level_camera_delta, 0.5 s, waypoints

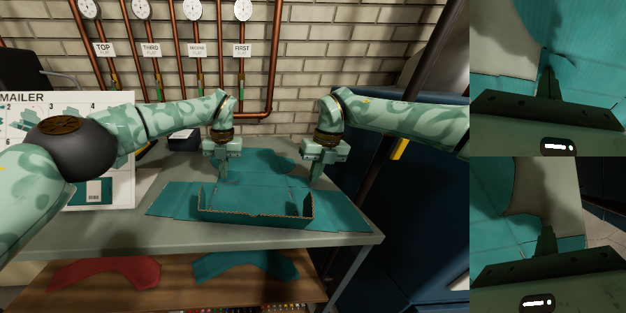R 241 282 390, -1 100 3, 100 1 -9, 0. L -35 287 418, 1 100 -1, 99 -1 -10, 0. Base. Head 5 28. Camera 1155, 0 47 88, 100 0 0

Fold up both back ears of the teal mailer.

R501516501497500499500 L499505501500500501505 B500500500
